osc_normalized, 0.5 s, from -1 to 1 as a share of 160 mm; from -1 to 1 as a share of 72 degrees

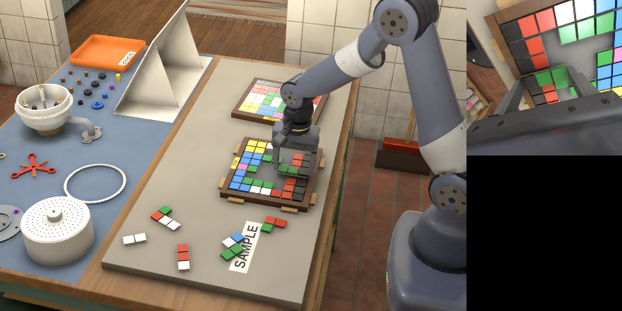R 431 -181 72, 0 0 -100, 100 -1 0, 78. Base. Camera 276 1036 1035, 20 -77 -61, -97 -25 0

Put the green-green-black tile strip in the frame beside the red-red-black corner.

[-0.005, 0.001, -0.008, 0.001, 0.000, -0.006, -0.35, 0.000, 0.000, 0.000]
